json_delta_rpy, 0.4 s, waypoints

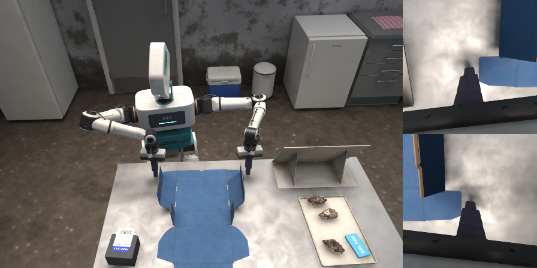R 357 -101 26, 10 -2 -99, -28 -96 -1, 0. L 439 399 27, 11 -2 -99, -4 -100 1, 0. Base. Camera 1539 -30 1333, -74 12 -66, 17 98 -2

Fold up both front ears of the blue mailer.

{"right": {"position": {"x": -3.4, "y": 14.4, "z": -7.4}, "rotation": {"roll": -0.2, "pitch": -0.2, "yaw": -0.1}}, "left": {"position": {"x": -6.6, "y": -16.0, "z": -7.4}}, "base": {"forward": -0.2, "left": -0.2, "turn_left": -0.1}}
